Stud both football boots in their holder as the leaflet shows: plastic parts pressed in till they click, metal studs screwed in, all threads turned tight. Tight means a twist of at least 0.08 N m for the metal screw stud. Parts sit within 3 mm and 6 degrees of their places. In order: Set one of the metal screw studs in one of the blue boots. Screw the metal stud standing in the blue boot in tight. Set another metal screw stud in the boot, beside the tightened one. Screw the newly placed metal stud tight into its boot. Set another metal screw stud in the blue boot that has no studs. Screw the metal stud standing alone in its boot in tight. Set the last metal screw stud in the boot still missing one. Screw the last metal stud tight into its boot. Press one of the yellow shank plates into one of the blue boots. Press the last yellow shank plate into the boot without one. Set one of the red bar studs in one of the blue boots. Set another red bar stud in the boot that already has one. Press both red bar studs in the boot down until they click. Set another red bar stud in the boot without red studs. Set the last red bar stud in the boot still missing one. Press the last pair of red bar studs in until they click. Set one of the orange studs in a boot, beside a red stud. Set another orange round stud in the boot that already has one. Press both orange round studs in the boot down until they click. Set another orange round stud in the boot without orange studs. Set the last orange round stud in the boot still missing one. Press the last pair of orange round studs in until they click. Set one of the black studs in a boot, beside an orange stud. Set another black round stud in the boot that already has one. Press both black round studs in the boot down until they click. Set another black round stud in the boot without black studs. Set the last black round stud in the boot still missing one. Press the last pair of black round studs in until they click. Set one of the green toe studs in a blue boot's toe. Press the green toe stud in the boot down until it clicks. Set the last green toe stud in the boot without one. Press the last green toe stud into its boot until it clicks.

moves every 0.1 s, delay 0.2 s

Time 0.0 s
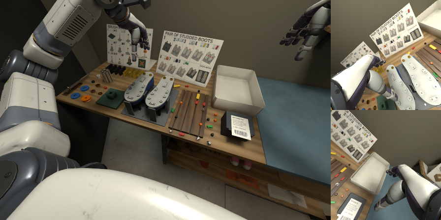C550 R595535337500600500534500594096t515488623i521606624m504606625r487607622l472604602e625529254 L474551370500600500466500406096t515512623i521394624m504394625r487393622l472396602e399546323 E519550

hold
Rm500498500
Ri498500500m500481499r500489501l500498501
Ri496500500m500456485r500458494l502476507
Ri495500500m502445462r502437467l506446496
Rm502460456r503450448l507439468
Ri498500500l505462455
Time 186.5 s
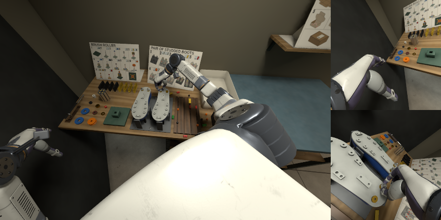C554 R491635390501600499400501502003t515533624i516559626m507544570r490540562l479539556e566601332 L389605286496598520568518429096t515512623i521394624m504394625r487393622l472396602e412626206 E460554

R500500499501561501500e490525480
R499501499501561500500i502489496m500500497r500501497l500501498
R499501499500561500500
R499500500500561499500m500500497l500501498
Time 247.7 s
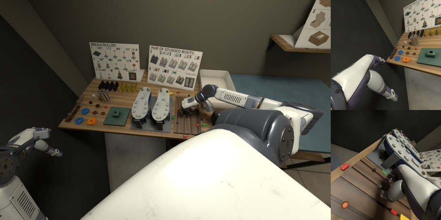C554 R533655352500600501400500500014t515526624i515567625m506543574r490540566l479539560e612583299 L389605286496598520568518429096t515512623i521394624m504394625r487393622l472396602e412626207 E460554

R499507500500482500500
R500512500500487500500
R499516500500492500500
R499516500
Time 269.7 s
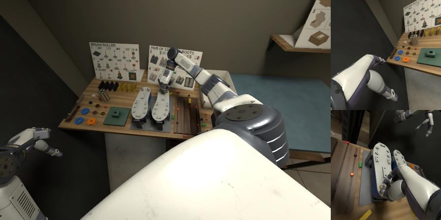C554 R502635388500600500441500419010t515529625i516564626m506544574r490540566l479539560e556589343 L389605286496598520568518429096t515512623i521394624m504394625r487393622l472396602e412626206 E460554

R501501500500504500500t500502499i500496499
R501502500500522500500t500505498i501492497m500500499r500500499l500500499
R501502501501543500500t501510497i502489496m500500497r500500497l500500497
R501501501501557500500t502513496i502488495l501500497
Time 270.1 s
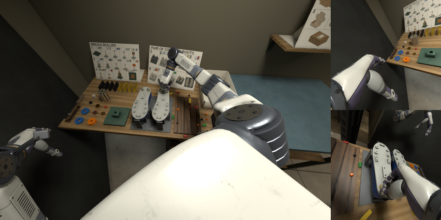C554 R502635389501600500438500421005t515532625i515559626m506544574r490540566l479539560e556589343 L389605286496598520568518429096t515512623i521394624m504394625r487393622l472396602e412626207 E460554

R502500500501560500500i502488496m500500497r500500497e556503473
R501500500500560501500m500500497r500500497l501501497
R500500500501559501500m500500497e543498474
R499500500501558501500m500500497r500500497l500500498e524517471
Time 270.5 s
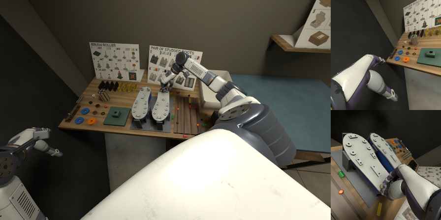C554 R502636389502600500402502483003t514533624i516558625m506544571r490540563l479539557e573592335 L389605286496598520568518429096t515512623i521394624m504394625r487393622l472396602e412626207 E460554

R499500500501558501500m500500497r500500497l500500498e504537468
R500501500501559501500e491542471
R500501500501561500500t504512497m500500497r500501497l500501498
R500500500501561500500
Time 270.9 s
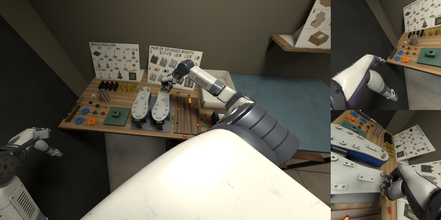C554 R502636389501600499417501556004t513533624i516558625m506544567r490540559l479540553e583598325 L389605286496598520568518429096t515512623i521394624m504394625r487393622l472396602e412626207 E460554

R500500500501561500500m500500497
R500500499501561499500r499501499l500501499
R499500499501561499500
R499500499501561499500
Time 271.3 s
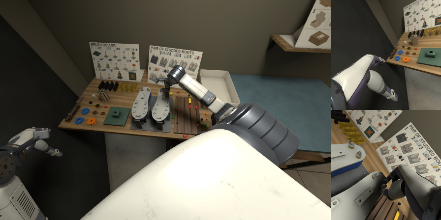C554 R503636389500600500484500599004t514533624i516558626m506545564r490541557l479541552e574611318 L389605286496598520568518429096t515512623i521394624m504394625r487393622l472396602e412626207 E460554

R499500500500559499500m500501499r500501499
R498500499500543499500
R498500499500521499500
hold
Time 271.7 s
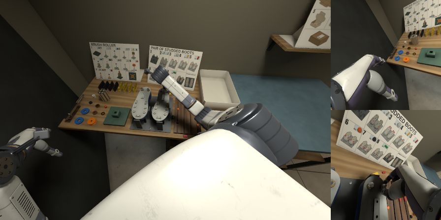C554 R503636389500600500559500581004t514533624i516558626m506545563r490542556l478542551e551619319 L389605286496598520568518429096t515512623i521394624m504394625r487393622l472396602e412626207 E460554

hold
hold
hold
hold
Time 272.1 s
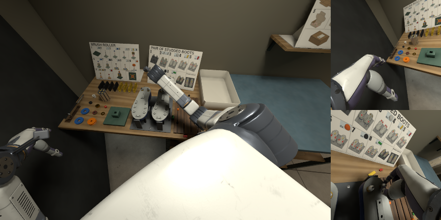C554 R502636388500600500567500574004t515533624i516559626m506546563r490543556l478542551e544619320 L389605286496598520568518429096t515512623i521394624m504394625r487393622l472396602e411626206 E460554

R500500500t502507498i501492498
Rt500501500i500499500
R500499500t500498500i500501500
R500498500500497500500t500496500i500503499
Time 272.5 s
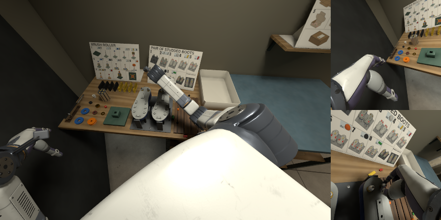C554 R502636388500600500567500575004t515533624i516559626m506546563r490543556l478542551e545619320 L389605286496598520568518429096t515512623i521394624m504394625r487393622l472396602e412626207 E460554

R500499500500478500500t500494500i499506499m500500502r500499501l500499501
R501500500500457500500t500496500m500498506r500497503l501498503
R501500500500443500500t500499500i499503500m500499504r500498506l501498505e561489494
R501499500500440500500m500499506l500499503
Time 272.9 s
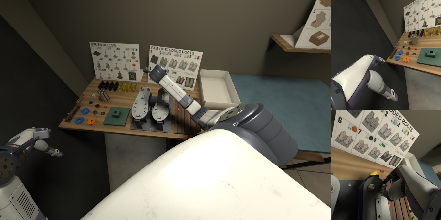C554 R502635389501600500552500585011t515528624i515564625m506545564r490542556l478541551e548619320 L389605286496598520568517429096t515512623i521394624m504394625r487393622l472396602e412626206 E460554

R500499500499440501500i500499500m500501504r500500503l500500502
R499500500499440501500m500501504r500500502l500500502
R499499500500440501500m500500502r500500502
R499499500500440501500m500500502r500500502
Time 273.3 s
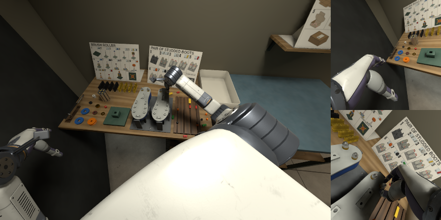C554 R502636389502600499476501597012t515528624i515566626m506544570r490540562l478539556e569613318 L389605286496598520568518429096t515512623i521394624m504394625r487393622l472396602e412626206 E460554

R500499500499441502500m500500502r500500502l500500502e517471516
R500499501499442502500m500500502r500500502
R500499501499442502500r500500502
R499499501499441501500l501500501
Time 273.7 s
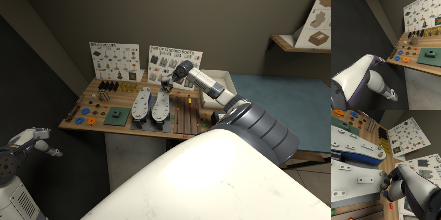C554 R502636388502600500409502542012t515528624i515566626m506544573r490540565l478539558e582599324 L389605286496598520568518429096t515512623i521394624m504394625r487393622l472396602e412626206 E460554

R499499500499440501500m500500501
R499499500499439501500
R499499500499440501500
R499499500499443500500
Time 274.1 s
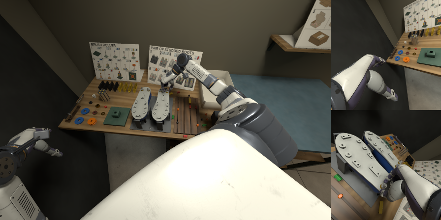C554 R502636388501600500403501474011t515528624i515566625m506544574r490540566l479539559e574596332 L389605286496598520568518429096t515512623i521394624m504394625r487393622l472396602e412626206 E460554

R499499499499460500500
R499499500499480500500
hold
R501499500
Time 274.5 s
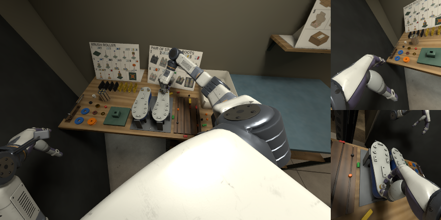C554 R502636388500600500438500422011t515528624i515565625m506544574r490540566l479539559e557591342 L389605286496598520568518429096t515512623i521394624m504394625r487393622l472396602e412626206 E460554

hold
Rt500505500i500495500
R500501500
R500501500t500505500i500494500
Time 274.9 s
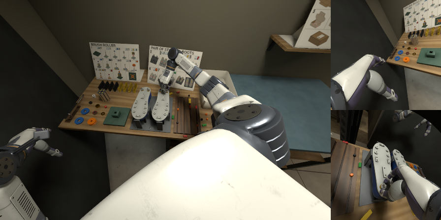C554 R502635388500600500440500420011t515529624i515565626m506544574r490540566l479539559e555591343 L389605286496598520568518429096t515512623i521394624m504394625r487393622l472396602e412626206 E460554

Rt500499500i501494500
Rt500501500i500497500
Rt501505498i501495498m500500499r500500499
Rt501511497i501492497m500500497r500500497l500500498
Rt502513496i502489496
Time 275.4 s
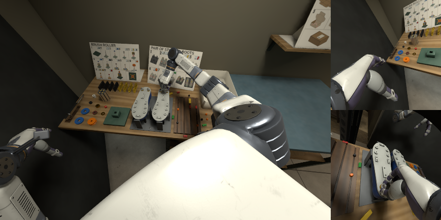C554 R502636388500600500440500420006t515531625i515559626m506544574r490540566l479539559e555591343 L389605286496598520568518429096t515512623i521394624m504394625r487393622l472396602e412626206 E460554

Rm500500497r500500497l501500497
Rt501512497m500500497r500500497
R500501500501510500500m500500497r500500497l501501498
R500501500501531499500m500500497r500500497l500500498
R501501500500550500500
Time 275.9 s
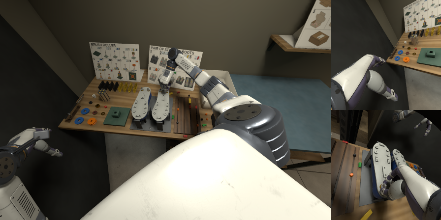C554 R502636388500600500439500420003t515533624i516559626m507544570r490540562l479539556e555591343 L389605286496598520568518429096t515512623i521394624m504394625r487393622l472396602e412626206 E460554

R501501500500559500500m500500497r500501497l500500498
R501501500501561500500
R501501500501560500500t503511497m500500497r500501498l500501498e544508470
R500501500501559501500e534510471
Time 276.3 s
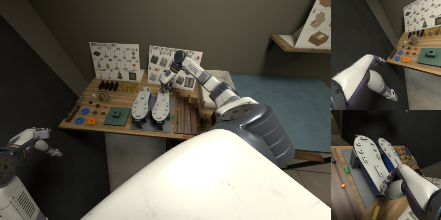C554 R502636389501600500407501464003t514534624i516559625m507544567r490540559l479539554e569595336 L389605286496598520568518429096t515512623i521394624m504394625r487393622l472396602e412626207 E460554

R500501500501559501500m500500497r499501499e517520471
R500501500501559501500e503526474
R500501499501559500500t504511496m500501499r500501499l500501499
R500501499501560500500
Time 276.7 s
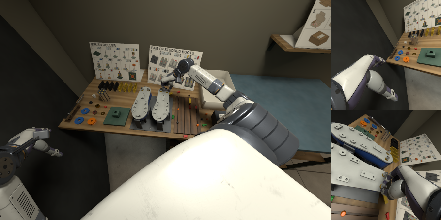C554 R502636389501600499409501541003t514533624i516559625m507544564r490541557l479540552e582599324 L389605286496598520568518429096t515512623i521394624m504394625r487393622l472396602e412626207 E460554

R500501500501560500500
R500501500501560500500t504511497r499501499
R499500500501561499500
R499500500500561499500
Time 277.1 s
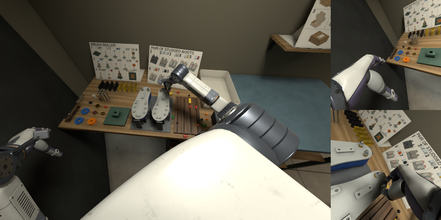C554 R502636389500600499465500594004t514534624i516559625m507545563r490542556l478541551e575610318 L389605286496598520568518429096t515512623i521394624m504394625r487393622l472396602e412626207 E460554

R499500500500561499500
R499500499500552499500
R498500499500531498500
hold
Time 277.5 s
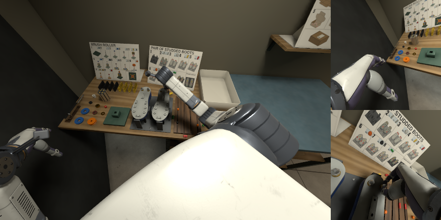C554 R503636389499600500544501590004t515533624i516559625m507545563r489542556l478541551e553619319 L389605286496598520568518429096t515512623i521394624m504394625r487393622l472396602e412626207 E460554

R500500499500502499500
hold
Rt501509498i501490497
Rt500504499i500496499
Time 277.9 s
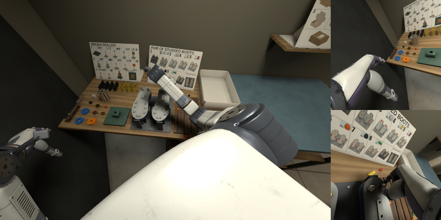C554 R502636388500600500567500574004t516534624i516559626m507545563r489542556l478541551e544619320 L389605286496598520568518429096t515512623i521394624m504394625r487393622l472396602e412626207 E460554

R500500500t500499500i500501500
R500499500t500497500i500502500
R500499500500499500500t500495500i500503500
R500499500500483500500
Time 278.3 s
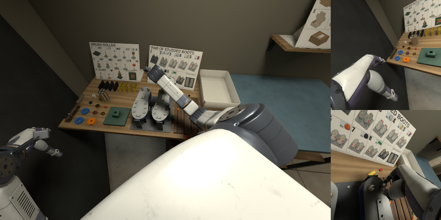C554 R502636388501600500567500574005t515534624i515561626m507545563r489542556l478541551e544619320 L389605286496598520568518429096t515512623i521394624m504394625r487393622l472396602e412626207 E460554

R500500501500461500500t501499500
R501500500500445500500t501500500i500502499m500499503r500499502l500499502
R502499500500440501500t500499500r500499504l501497503e564485495
R501499500500440501500m500499507r501497505l501498505
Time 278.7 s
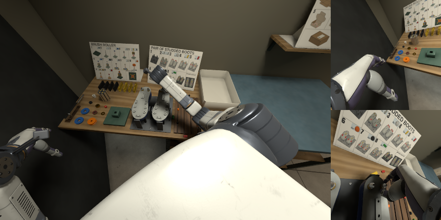C554 R502636388501600500549500587010t515529624i516564626m507545563r489542556l478541551e551619319 L389605286496598520568518429096t515512623i521394624m504394625r487393622l472396602e412626206 E460554

R500499500500440501500m500500505r500499506l500499503
R499499500500440501500m499500504l500500502
R499499500500440501500m499500502r500501503l500500502
R500499501500441501500m500500502r500500502l501499502
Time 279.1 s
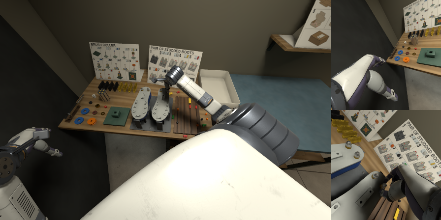C554 R502636388501600500471501596011t515529624i516566625m507544569r490540561l478539556e572612318 L389605286496598520568518429096t515512623i521394624m504394625r487393622l472396602e411626207 E460554

R500499501500442502500m500500502r500500502l501500502e506476518
R501498502499442502500m500500502l501500502
R500499501499441501500m500500502r500500501
R500499501500440501500m500500502
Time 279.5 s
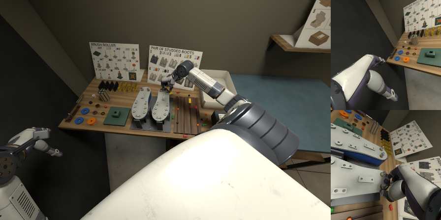C554 R502636388502600500412501547011t515528624i516566625m506544572r490540565l479538558e582600323 L389605286496598520568518429096t515512623i521394624m504394625r487393622l472396602e412626207 E460554

R499500500499440501500
R499499500499440501500
R499499500499441500500
R499498500500456500500
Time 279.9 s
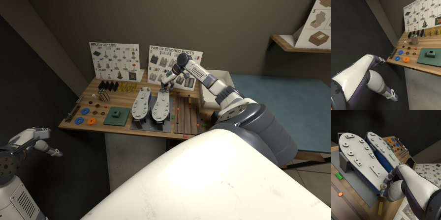C554 R502636388500600501405501470011t515528624i516566625m506544574r490540566l479539559e571596334 L389605286496598520568518429096t515512623i521394624m504394625r487393622l472396602e412626206 E460554

R499498500500477499500
hold
hold
hold
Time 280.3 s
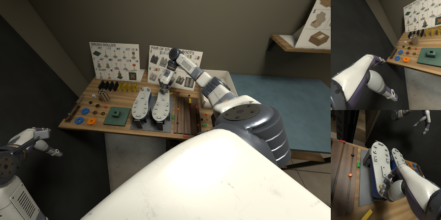C554 R502635388499600501438500422011t515528624i516566625m506544574r490540566l479539559e557591342 L389605286496598520568518429096t515512623i521394624m504394625r487393622l472396602e412626206 E460554

R501501500t500504500i500497500
hold
R501502500i500496500
R500501501500504500500t500503500i500496500
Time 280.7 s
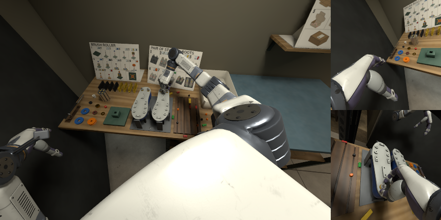C554 R502636388500600501438501421010t515529624i516565625m506544574r490540566l479539559e556591342 L389605286496598520568518429096t515512623i521394624m504394625r487393622l472396602e412626206 E460554

R500501500500522500500t500498500i500496500
R500501500500543500500i500496500
R501501500500556501500t500502499i500499499
R502500500500560501500t501508498i501495498m500500498r500500498l500501499
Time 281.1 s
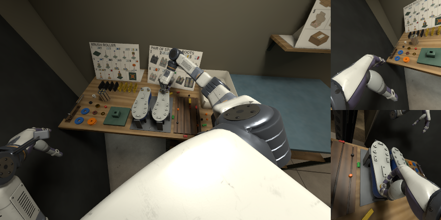C554 R502636388501600500431501428006t515532624i516561625m506544574r490540566l479539559e559592341 L389605286496598520568518429096t515512623i521394624m504394625r487393622l472396602e412626206 E460554

R501499501500560501500t501512497i501491497m500500497r500500497l500500497
R500499501501560501500i501489497m500500497l501500497e538506471
R499499500501559501500m500500497r500500497l501501497e521518470
R499499500501557501500m500500497r500500497l501501497e506525473
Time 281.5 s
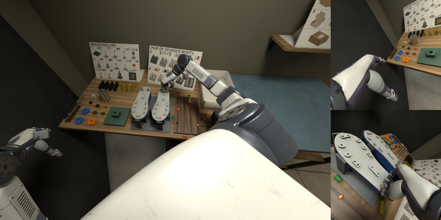C554 R502636389501600499400501496004t515533624i516560625m506544573r490540564l479539558e576597330 L389605286496598520568518429096t515512623i521394624m504394625r487393622l472396602e412626206 E460554

R499500500500557500500m500500497
R499500500500559500500m500500497r500500497l500500498e481529483
R500500500501560500500
R500500500501561500500m500500497r500501497l500500498
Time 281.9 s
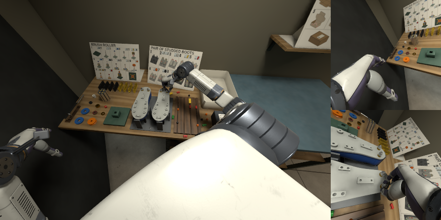C554 R502636389500600499426501567004t515533624i516559625m506544569r490540561l479540554e581604320 L389605286496598520568518429096t515512623i521394624m504394625r487393622l472396602e412626206 E460554

R499500500500560499500
R499500500500560499500m500500497l500501499
R499500500500560499500m500500497r500501499l500501499
R499500499500557499500
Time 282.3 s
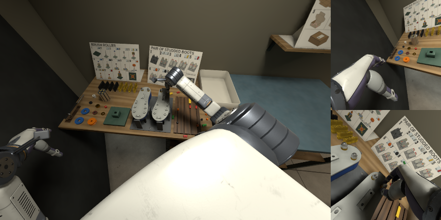C554 R503636389499600500497500600004t515533624i516559625m507544566r490541558l479540552e566616316 L389605286496598520568518429096t515512623i521394624m504394625r487393622l472396602e412626206 E460554

R498499499499540499500
R498499499499519499500m500501499r499501499l500501499
Rt501508498i501492497
Rt501504499i501495498l500501500
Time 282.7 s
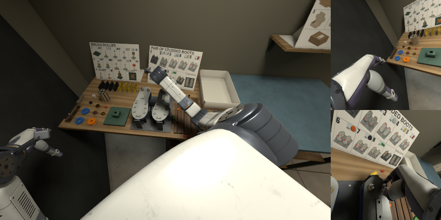C554 R503636389499600501564500577004t515533624i516559625m507544563r490542557l478541551e545621318 L389606286496598520568518429096t515512623i521394624m504394625r487393622l472396602e412626206 E460554

Rt501503500i501496499m500499502r500500501l501500501
Rm500499503r500500502l501499502
Rm500499503l501499502
Rt500503499m500500502r500500502l500499502
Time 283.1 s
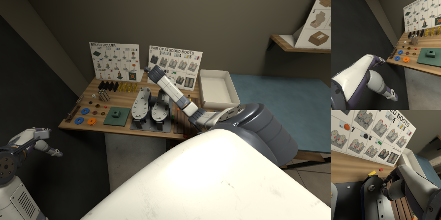C554 R502636388499600500567500574005t515533624i516560625m507545563r490542556l478542551e543620318 L389605286496598520568518429096t515512623i521394624m504394625r487393622l472396602e412626206 E460554

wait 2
Rt500501500i500497499
R499499500t500501500i500499500r500500499
Rt500498500i500502500l500500499
R500498500500496500500t500496500i500504500
